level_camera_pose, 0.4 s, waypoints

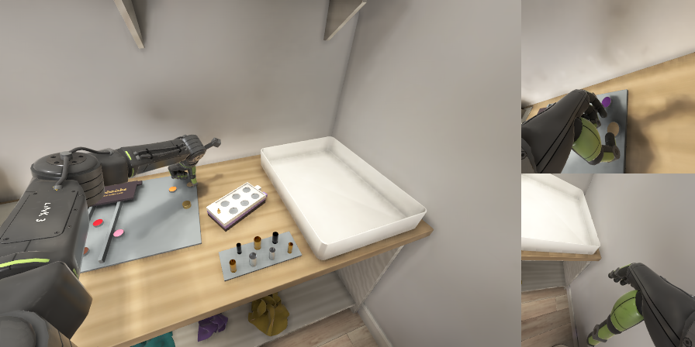R 418 303 126, 0 100 0, 39 0 92, 96, tips 15 -12 123, 21 106 124, 4 106 125, -13 107 122, -28 104 102. L -273 518 621, -1 100 -1, 73 0 -68, 16, tips 16 -25 105, 17 -68 106, 6 -44 73, -10 -41 65, -21 -39 59. Base. Camera 546, 0 61 79, 100 0 0
R604576281500600500539500592096t500500500i500500500m500500500r500500500l500500500 L432629405499600499573500432016t500500500i500500500m500500500r500500500l500500500 B500500500

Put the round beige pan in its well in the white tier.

L432632405499600500573501432022t500504501i499496502m500500501r500500501l500500501
